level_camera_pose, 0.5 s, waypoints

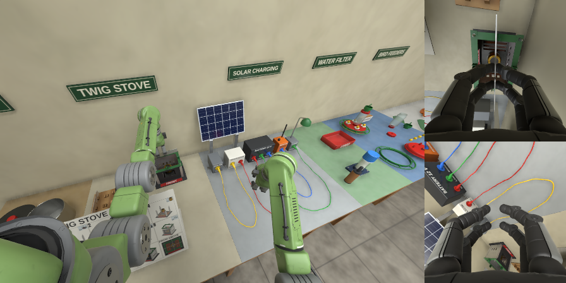R 206 598 396, 0 91 42, -25 41 -88, 15, tips 18 -16 146, 18 16 146, -18 15 147, -18 -16 147. L -281 623 584, -2 100 3, -42 -4 91, 0, tips 18 5 145, 18 -6 146, -18 -6 145, -18 6 145. Base. Camera 819, 0 67 74, 100 0 0
R552650349500591542475541412015t500500500i500500500m500500500r500500500 L430656396498600503458496591000t500500500i500500500m500500500r500500500 B500500500

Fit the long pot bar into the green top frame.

R552649349500591542475541412016 L432663398500600498464502593000t500476484i500535475m500534476r500466476
